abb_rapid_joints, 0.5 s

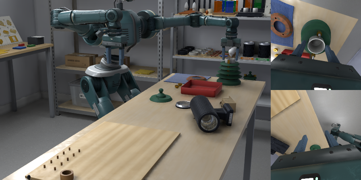R joints 131 67 -124 94 -75 94 103, 443 -408 988, 0 0 -100, -99 -17 0, 61. L joints 97 56 -97 70 94 -90 -55, 536 424 905, 0 0 -100, 93 37 0, 66. Torso joints 314. Base. Camera 1692 -1503 1311, -69 67 -27, 70 71 -1
T_ROB_R: MoveAbsJ [131.5,66.6,-124.2,93.9,-74.6,93.8,103.5], vmax, fine, tool0;
T_ROB_R: g_MoveTo 60.7;
T_ROB_L: MoveAbsJ [97.1,55.9,-96.9,69.7,93.9,-90.4,-54.6], vmax, fine, tool0;
T_ROB_L: g_MoveTo 66.0;
Set_torso [313.8];
Set_base [0.0,0.0,0.0];

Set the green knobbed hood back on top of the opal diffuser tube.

T_ROB_R: MoveAbsJ [131.4,66.6,-124.2,93.9,-74.6,93.7,103.5], vmax, fine, tool0;
T_ROB_L: MoveAbsJ [101.1,53.3,-94.2,78.0,95.4,-95.8,-55.2], vmax, fine, tool0;
Set_base [0.0,-0.1,0.0];
